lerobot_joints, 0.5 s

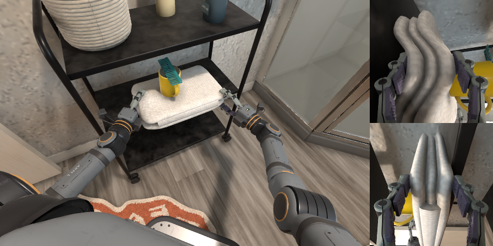R joints 37 -8 31 101 -54 -28, 680 54 492, 53 85 0, 0 0 -100, 63. L joints -23 31 112 -41 -19 -32, 537 351 522, 98 12 -18, 21 -21 95, 63. Torso joints 336. Head 19 54. Camera 122 25 1060, 55 19 -81, 33 -95 0
{"right_j1.pos": 37.0, "right_j2.pos": -7.6, "right_j3.pos": 30.8, "right_j4.pos": 100.5, "right_j5.pos": -54.0, "right_j6.pos": -27.8, "right_grip.pos": 60, "left_j1.pos": -23.4, "left_j2.pos": 31.5, "left_j3.pos": 112.3, "left_j4.pos": -41.3, "left_j5.pos": -19.4, "left_j6.pos": -31.5, "left_grip.pos": 60, "t1.pos": 335.7, "pan.pos": 19.1, "tilt.pos": 53.9}

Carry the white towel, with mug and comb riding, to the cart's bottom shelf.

{"right_j1.pos": 34.9, "right_j2.pos": -5.7, "right_j3.pos": 36.1, "right_j4.pos": 98.1, "right_j5.pos": -56.5, "right_j6.pos": -23.1, "right_grip.pos": 47, "left_j1.pos": -25.4, "left_j2.pos": 26.6, "left_j3.pos": 115.6, "left_j4.pos": -45.4, "left_j5.pos": -20.2, "left_j6.pos": -31.3, "left_grip.pos": 47, "t1.pos": 335.7, "pan.pos": 18.9, "tilt.pos": 54.1}
